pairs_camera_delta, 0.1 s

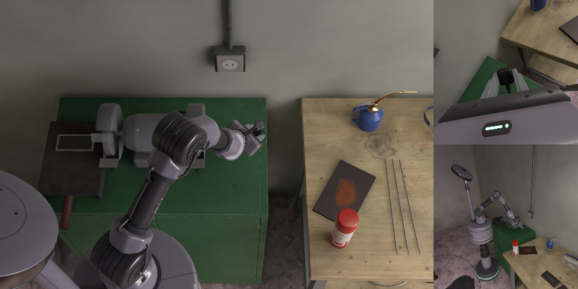R 124 -37 1845, 37 -14 92, 69 71 -17, 35. Camera 1763, -4 -47 -88

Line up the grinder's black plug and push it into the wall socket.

position x=-6 y=-18 z=-5 rotation rx=+6.5 ry=+1.7 rz=-6.8 grip=-34
